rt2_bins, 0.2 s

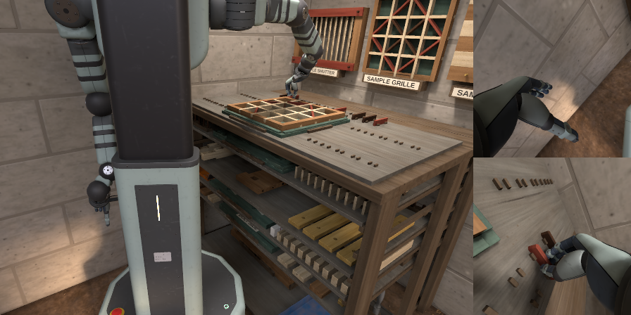R 553 -539 859, 10 -18 -98, 87 50 0, 3, tips 13 30 104, 20 46 105, 5 46 104, -8 34 53. L 155 257 490, 7 3 -100, -90 -42 -8, 81, tips 13 10 103, 18 -89 104, 3 -89 105, -11 -90 102. Base. Camera -823 -126 1150, 91 -10 -40, -10 -99 3

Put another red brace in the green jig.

0 128 128 136 128 128 128 255 128 128 128 128 128 128 128 128 128 128 128 127 128 128 128 128 128 128 0 128 128 128 128 128 128 128 128 128 128 128 128 128 128 128
